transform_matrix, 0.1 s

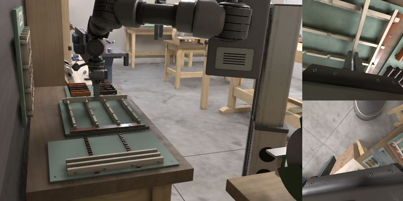R 400 -382 264, 0 0 -100, 0 100 0, 110. L 572 45 46, 0 0 -100, 51 -86 0, 7. Camera 101 1230 437, 19 -93 -30, -98 -21 4
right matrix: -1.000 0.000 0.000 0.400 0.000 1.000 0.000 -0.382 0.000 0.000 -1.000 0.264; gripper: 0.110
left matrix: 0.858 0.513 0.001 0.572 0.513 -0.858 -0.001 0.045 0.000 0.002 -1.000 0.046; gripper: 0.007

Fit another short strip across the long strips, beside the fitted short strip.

right matrix: -1.000 0.002 0.000 0.400 0.002 1.000 0.000 -0.382 0.000 0.000 -1.000 0.264
left matrix: 0.859 0.513 0.001 0.572 0.513 -0.859 -0.001 0.045 0.000 0.002 -1.000 0.043; gripper: 0.000
